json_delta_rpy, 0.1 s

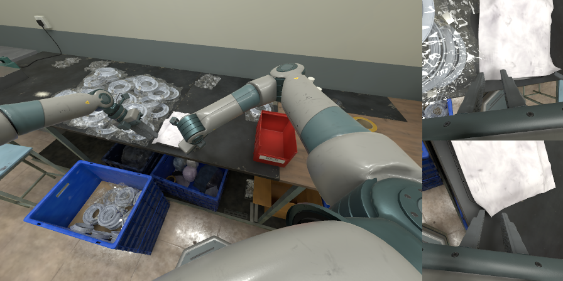R 556 -127 950, 42 -14 -90, 37 -88 31, 34. L 695 62 950, -7 -46 -88, -44 -78 44, 34. Camera 129 -28 1507, 60 -24 -77, -37 -93 0

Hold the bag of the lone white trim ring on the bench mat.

{"right": {"position": {"x": -2.3, "y": -0.5, "z": 6.0}}, "left": {"position": {"x": 0.7, "y": 2.7, "z": 5.9}}}
